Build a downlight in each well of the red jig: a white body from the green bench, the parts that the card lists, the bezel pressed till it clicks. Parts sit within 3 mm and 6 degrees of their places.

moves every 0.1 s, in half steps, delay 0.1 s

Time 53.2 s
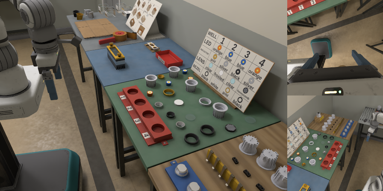C536 R432606408500600500518500402110e367514465

hold
B501500497
B503500489
B506500477
B510500461
R499500498 B513499446
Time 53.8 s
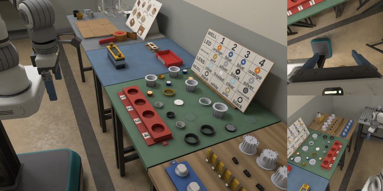C536 R432606406500600500516500401110e368514465

B516499431
R499500498 B519498418
B521498408
R499502498 B523497399
B524497391
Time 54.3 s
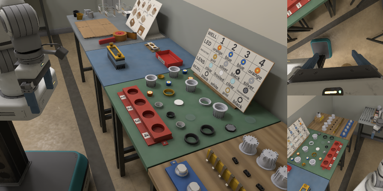C536 R426606390500600500497500400110e373514460

R497500499500502500500 B525495387
B525495387
B525494385
B526491390
B524491399
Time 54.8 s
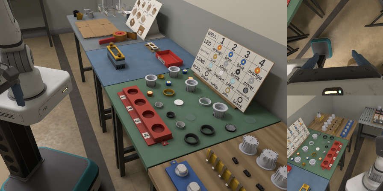C536 R407605368500600500466500406110e379514451

B518495412
B517492425
R501500497 B516488443
B512490453
R501494508 B509490462
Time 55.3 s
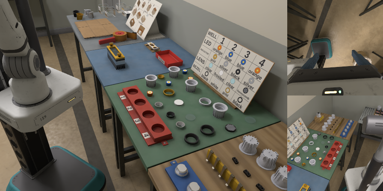C536 R387607353500600501442501419110e381514442

B507487477
R504506492500498500500 B503488487
R503500503500498500500 B501488496
B501487507
B503487519
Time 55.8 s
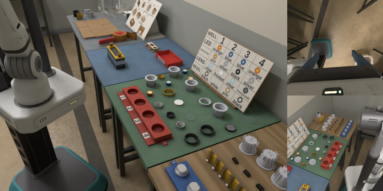C536 R383606352500600500438500422110e382514439

B506487535
B509488555
R502500499 B512488573
R504500499 B514489591
R504500501 B516490607
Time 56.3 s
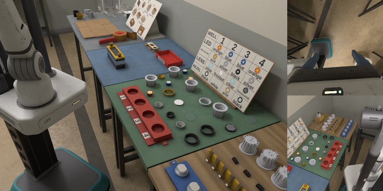C536 R397606349500600501444501417110e390514436

B518491622
R501500502500498500500 B520493632
B521494639
B521495646
B522498647
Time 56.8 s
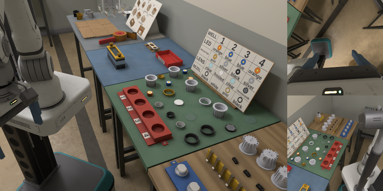C536 R431606353500600501465501406110e402514436

B523500645
B521498640
R494500496 B520500630
B522505613
B519502603
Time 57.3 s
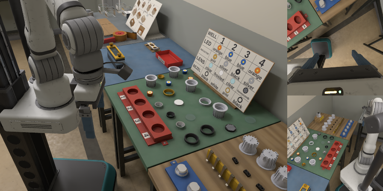C536 R474606372500600501497501400110e420514441

R493500492 B516502594
R494500494 B516506574
B512506560
R497500497500502500500 B508505548
B505507530
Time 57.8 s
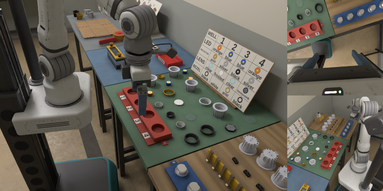C536 R499606391500600500519501402110e432514447

R501500504
R499500498
R496500493
hold
R501500502
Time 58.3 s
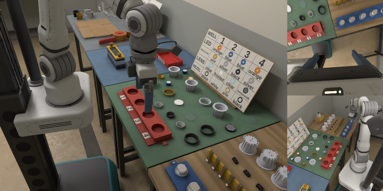C536 R501606394500600500521501402110e434514448

hold
hold
hold
hold
hold
R503494516 B500500500
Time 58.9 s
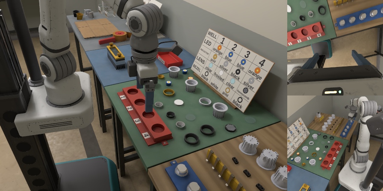C536 R502606394500600500522501402110e434514448

R509490533
R519496563500498500500
R524508585
R528518600500496500500
R531524606500496500500
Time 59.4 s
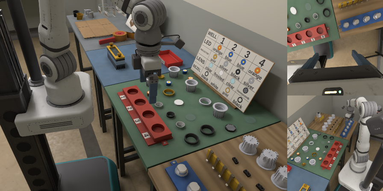C536 R505605405499600500522500403110e432513452

R532528607502496499500
R532530607502496499468
R532530607
R532532607502496499500
R531534606
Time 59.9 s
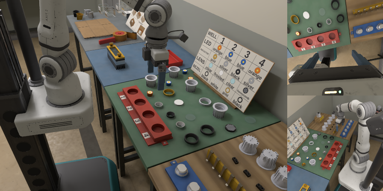C536 R512612432499600500525500403107e433513457

R531534606502496499500
R530534608
R532536607502496499500
R531538606
R531538606502496499500
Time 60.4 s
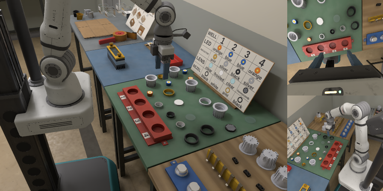C536 R520621459499600500528500404078e440514461

R531538606
R532538607499496498500
R533538605
R531538606502496499500
R531540604
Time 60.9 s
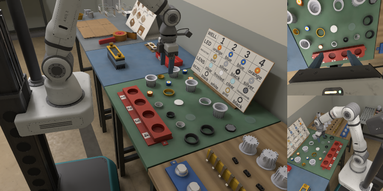C536 R528631486500600499531499405078e453519470

R531540606502496499500
R531540606
R531540604502496499500
R530542602
R530544602502496499500
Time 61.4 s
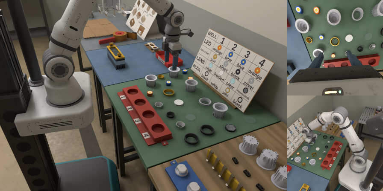C536 R535641512500600500534500406078e466527483

R531544604
R530546602500496500500
R530548602
R529548598502496499500
R527548592
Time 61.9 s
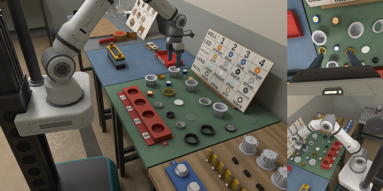C536 R543653538499600499536500407078e477541499

R523548581501498497500
R518542559499498498500
R510532535
R504516513502498499500
hold
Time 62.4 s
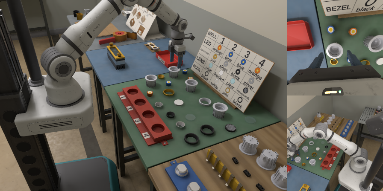C536 R548664556500600499538499408078e484555510

R500500500
hold
hold
R495514497
R490530495
R492540494
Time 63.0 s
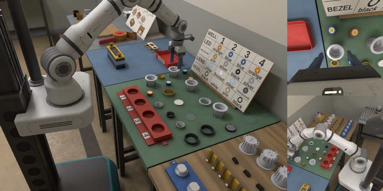C536 R548665556500600500539500408078e484556510

R497534497500500500483
R500522500
hold
R500500500
hold
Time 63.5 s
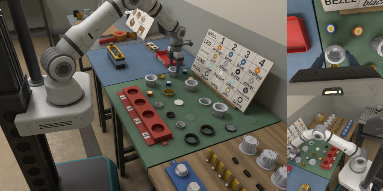C536 R547673556500600500539500408067e485558512

hold
R498500501500500500493
R498500501500500500504
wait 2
R497482499
R493464492
R475444477
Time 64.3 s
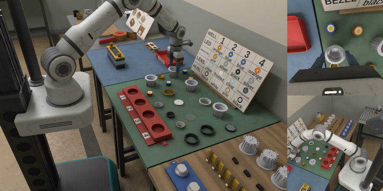C536 R546672556500600500539500408067e485558511

R454440458
R435442444
R423454435
R417466429
R416474427
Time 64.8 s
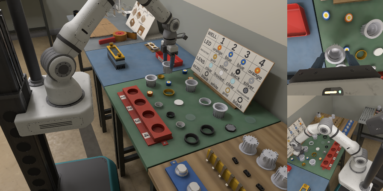C536 R534658545500600501539500408067e474541503

R416482425
R414486426
R414492426
R414496426
R414502426
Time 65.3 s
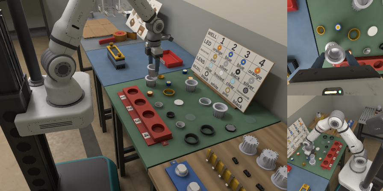C536 R513654526500600501539500408067e460526491

R416506427
R419514430
R429522440
R452528457
R473526475
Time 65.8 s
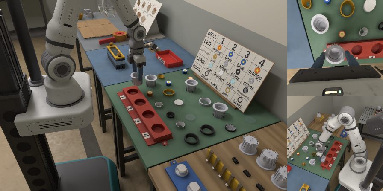C536 R492656508500600500539500408067e449519482

R490518491
hold
R500500500
R500498500
hold
hold
